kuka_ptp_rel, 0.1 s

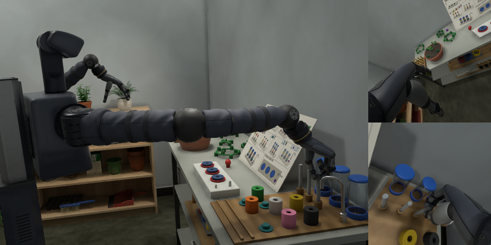R joints 93 51 -98 42 75 -56 34, 688 -591 119, 0 0 -100, 80 -60 0, 4, tips 15 36 124, 24 55 125, 7 54 125, -10 41 65, -21 39 59. L joints 90 89 -50 120 96 -90 23, 404 378 313, 0 0 -100, -98 18 0, 96, tips 15 12 123, 21 -106 124, 4 -106 125, -13 -107 122, -28 -104 102. Torso joints 596. Base. Camera -161 -1179 502, 51 83 -20, 84 -53 -5

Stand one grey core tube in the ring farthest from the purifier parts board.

R: PTP_REL {A1 0.72, A2 -0.16, A3 0.32, A4 -0.33, A5 -0.03, A6 -0.86, A7 -0.55}
R: GRIP(0.0)
R: SET_ring({ring_x 0.0, ring_y 0.0, ring_z -1.3})
L: PTP_REL {A1 -0.01, A2 -0.06, A3 -0.01, A4 -0.01, A5 -0.04, A6 -0.02, A7 0.03}
